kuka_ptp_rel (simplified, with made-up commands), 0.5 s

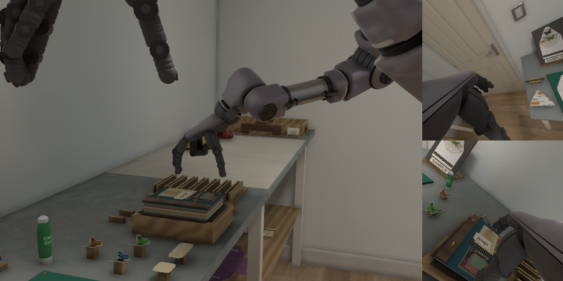R joints -32 31 114 -4 -54 54, 319 -440 139, 0 -1 -100, 87 -49 0, 94, tips 15 -9 124, 25 97 125, 5 102 125, -11 40 66, -27 38 60. L joints 26 16 116 -164 104 -172, 527 210 394, 0 -1 -100, -100 0 0, 96, tips 15 12 123, 26 -105 124, 5 -106 125, -16 -106 122, -40 -102 103. Torso joints 714. Base. Camera 515 620 407, -20 -96 -18, -98 20 1

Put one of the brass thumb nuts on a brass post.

R: PTP_REL {A1 -18.08, A2 17.95, A3 -9.03, A4 -8.38, A5 24.25, A6 24.39}
R: GRIP(55.3)
R: SET_thumb({thumb_x 0.3, thumb_y 17.5, thumb_z 0.2})
R: SET_index({index_x -1.3, index_y -13.9, index_z 0.0})
R: SET_middle({middle_x 0.0, middle_y -17.6, middle_z 0.0})
L: PTP_REL {A1 0.05, A2 0.09, A3 -0.02, A4 0.07, A5 0.02, A6 0.01}
